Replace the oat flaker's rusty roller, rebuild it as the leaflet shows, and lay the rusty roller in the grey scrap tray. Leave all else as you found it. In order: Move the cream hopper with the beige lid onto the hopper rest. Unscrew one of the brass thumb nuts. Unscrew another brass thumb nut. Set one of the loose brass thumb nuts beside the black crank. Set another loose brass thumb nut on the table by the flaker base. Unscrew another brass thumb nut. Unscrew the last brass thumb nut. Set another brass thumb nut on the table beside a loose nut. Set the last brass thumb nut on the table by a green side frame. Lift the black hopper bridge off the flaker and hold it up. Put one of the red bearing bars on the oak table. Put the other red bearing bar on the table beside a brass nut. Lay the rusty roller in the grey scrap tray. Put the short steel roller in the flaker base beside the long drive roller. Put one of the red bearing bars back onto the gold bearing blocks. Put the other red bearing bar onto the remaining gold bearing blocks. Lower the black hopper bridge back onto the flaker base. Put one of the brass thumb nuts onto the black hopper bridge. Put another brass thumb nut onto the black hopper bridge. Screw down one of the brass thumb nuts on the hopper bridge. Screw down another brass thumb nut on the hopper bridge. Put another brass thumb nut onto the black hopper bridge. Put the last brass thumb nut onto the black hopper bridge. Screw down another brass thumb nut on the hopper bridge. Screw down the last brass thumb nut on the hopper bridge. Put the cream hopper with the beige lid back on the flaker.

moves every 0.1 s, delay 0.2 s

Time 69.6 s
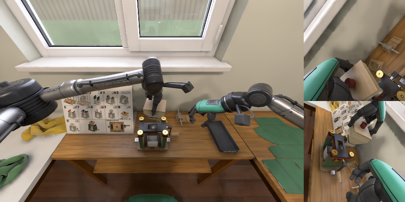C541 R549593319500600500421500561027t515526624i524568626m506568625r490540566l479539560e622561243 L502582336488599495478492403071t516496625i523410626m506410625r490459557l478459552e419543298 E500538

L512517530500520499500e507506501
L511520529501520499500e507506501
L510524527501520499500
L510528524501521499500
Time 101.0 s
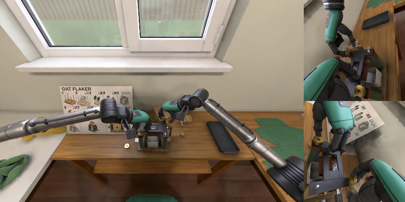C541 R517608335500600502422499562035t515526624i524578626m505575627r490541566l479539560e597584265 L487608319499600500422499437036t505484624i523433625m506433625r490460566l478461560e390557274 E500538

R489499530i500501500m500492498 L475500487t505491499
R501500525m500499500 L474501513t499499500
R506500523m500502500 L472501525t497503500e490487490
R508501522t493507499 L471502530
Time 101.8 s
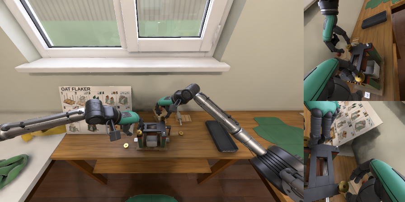C541 R517608343500600500421500561026t514527624i523568625m507568625r490541566l479539560e594583269 L479608320500600500421500438028t515474624i524429626m506433625r490460566l478461560e386554270 E500538

R486499467t502498500 L520498486
R484501469i501489499 L517499485t507494500i501498501
R479502491i500486498 L501498474t512488500m500499500
R479501520i500496499m500486497 L485498467t513483499
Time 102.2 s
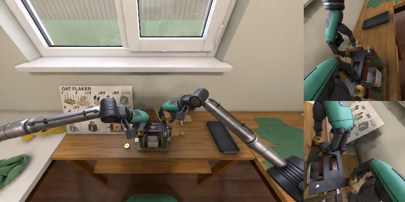C541 R517607335500600502422499562035t514526624i524578626m505575627r490541566l479539560e597584265 L487608319499600500422499437035t505484624i523434625m507433625r490460566l478461560e389556274 E500538

R489499530i500501500m500492498 L475499487t505492499
R501500525m500499500 L474501513t499500500
R506501523 L472501526
R507501522t493507499 L471501532m496506499
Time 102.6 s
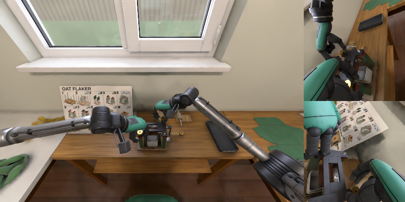C541 R510608340500600500421500561029t520522625i524567625m506565624r490541566l479539560e589585273 L483607311501600500421501438025t518471624i524433626m508429626r490460566l478461560e383554268 E500538

R518501508t493510499m500501501 L494503529t499502500m494518496e506498511
R528500490t497507499 L519503524t499501500i496510498m498517496
R516499477t500501500 L530500505i497510498m500503499
R497499470t501499500 L525498491i499502499m501499501
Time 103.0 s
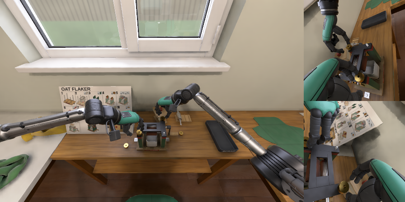C541 R517608343500600500421500561026t514527624i524568625m507567625r490541566l479539560e594583269 L479608320500600500421500438028t516474624i525429626m506433625r490460566l478461560e386554270 E500538

R487499467 L520498486i499500500m501497501
R484501468t501499500i501489499 L517498485t508495500m500498501
R479502491i500486498m501492498 L501498474t512489500
R479501520i500496499m501486496 L485498467t514484499
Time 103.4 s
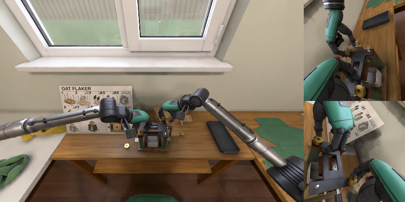C541 R517607335500600502422499562035t514527624i524578627m505575627r490541566l479539560e597584265 L487608319499600500422499437034t504483624i523433625m506433625r490460566l478461560e389556274 E500538

R489499530i500501500m500492497 L475500487t505492499i501499500
R501500525m500499499 L474501514t500499500
R506501523m500502501 L472501526t497502500
R506501523t493506499 L470502531m498506498
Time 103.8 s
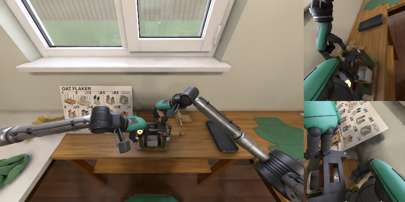C541 R510607338500600500421500561028t518523625i524566625m507566624r490541566l479539560e589585272 L483607311500600500422501438025t518472624i523433625m507431626r490460566l478461560e384555269 E500538

R513501512t494510499 L490504524m496518496
R520500496 L511504517i495514499m498515496e515504521
R511499480t500501500 L524500501i496514498m499502499
R496499470t501499500 L524498491i498506499m500498500
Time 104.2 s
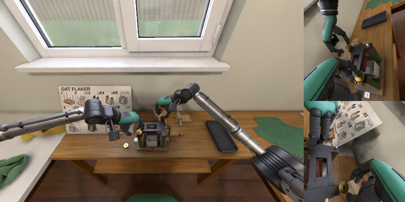C541 R514608344500600500421500561027t514525624i524568625m507568625r490541566l479539560e589584273 L477607319500600500421500438032t515474624i526422626m507431625r490460566l478461560e381553266 E500538

R491500465t501498500 L524498490i499500500m500497501
R492500468t501499500 L521499492i501498501m500498501
R490502490i500496499m500492498 L507500486i501497501
R489501517i500499500m500489497 L491499480t502492499
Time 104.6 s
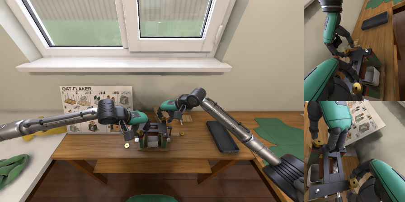C541 R515607335500600501421499561031t514527624i524571626m506575627r490541566l479539560e595585267 L487608318500600500422500438031t512480624i523435625m506433625r490460566l478461560e388556274 E500538

R495500527m499492498 L480499493t501497500
R501499525m500495499 L475500513t500499500
R503499523m500500501 L470501520t500501501
R501499522m500503501 L468501518m499507499
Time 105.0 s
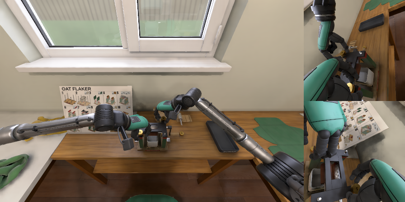C541 R512608337500600500421500561026t515526624i524568625m506567625r490541566l479539560e591585270 L485607313500600500422500438027t516474624i524432626m506431625r490460566l478461560e386555271 E500538

R508499512t498506499 L484502518i498508498m500507498
R515499499 L504502517i497515498m500502500
R514499495t500501500 L512499510
R508500497 Li500501500m500499500
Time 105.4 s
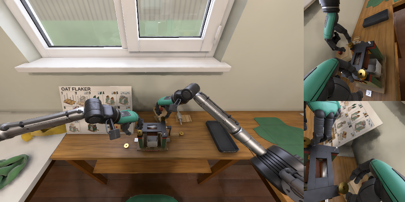C541 R514608344500600500421500561027t515525624i524568625m506567625r490541566l479539560e590584273 L476608320500600500422500437029t515475625i524428626m506433625r490460566l478461560e382552266 E500538

L502499501i501498501
hold
R499500500 L500500500i500499500
R503500498 L507501496
